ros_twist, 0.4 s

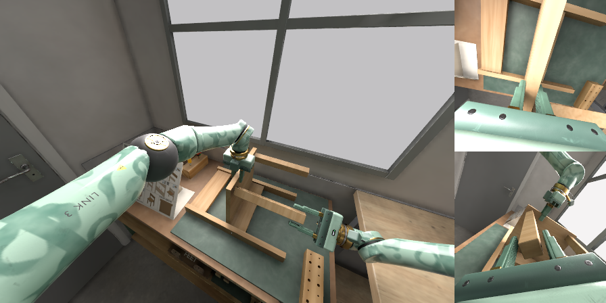R 416 -205 259, 41 91 1, 64 -29 71, 50. L 562 -11 275, 0 1 -100, -41 -91 0, 20. Base. Head 3 36. Camera 121 6 734, 80 5 -59, 6 -100 0

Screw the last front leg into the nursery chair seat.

right_twist: {linear: {x: 0.000, y: 0.000, z: 0.000}, angular: {x: 0.03, y: 0.07, z: -0.01}}
right_gripper: {position: 0.060}
left_twist: {linear: {x: 0.000, y: 0.000, z: 0.000}, angular: {x: 0.00, y: 0.00, z: 0.00}}
left_gripper: {position: 0.000}
cmd_vel: {linear: {x: 0.000, y: 0.000}, angular: {z: 0.000}}
head: {pan: 0.00, tilt: 0.00}
